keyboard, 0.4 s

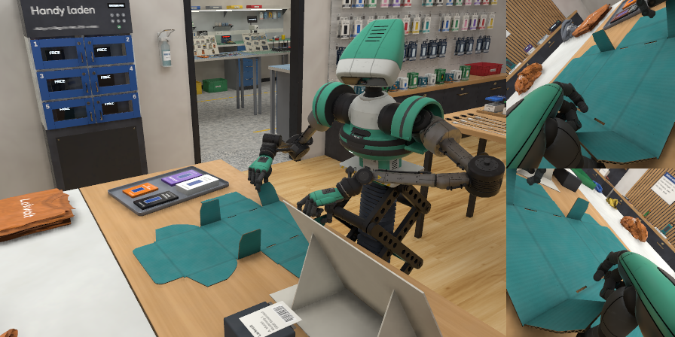R 21 648 1470, -11 96 -27, -36 -29 -89, 36, tips 14 12 111, 15 81 112, 6 44 74, -10 40 66, -21 39 60. L 178 646 1229, -28 96 2, 96 29 -2, 35, tips 15 -12 112, 15 -81 113, 6 -44 74, -10 -40 66, -21 -39 60. Base. Camera 706, -1 35 94, 100 2 0

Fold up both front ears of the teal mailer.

R> d31 r4 s42 k2 x26 thumb 1 16 -4 index 3 -15 -4 middle 0 0 -5 ring 0 0 -4 little 1 1 -5 L> a26 r3 w45 j2 x26 thumb 1 -16 -3 index 2 17 -4 middle 0 0 -4 ring 0 -1 -5 little 1 0 -3
